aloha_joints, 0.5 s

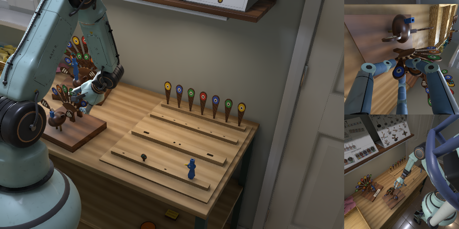R joints 0 34 124 80 44 -121, 416 167 148, 10 68 -73, 65 51 56, 28, tips 0 -22 146, 18 8 145, -20 13 146. Torso joints 314. Base. Camera -496 -694 919, 74 38 -56, 47 -88 3
[0.007, 0.592, 2.172, 1.398, 0.760, -2.109, 0.19, 0.000, -0.022, 0.146, 0.018, 0.008, 0.145, -0.020, 0.013, 0.146, 0.314, 0.000, 0.000, 0.000]

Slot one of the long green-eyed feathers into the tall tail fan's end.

[0.138, 0.571, 2.149, 1.249, 0.817, -2.071, 0.30, 0.000, -0.029, 0.147, 0.026, 0.014, 0.146, -0.026, 0.015, 0.146, 0.314, 0.000, 0.000, 0.000]
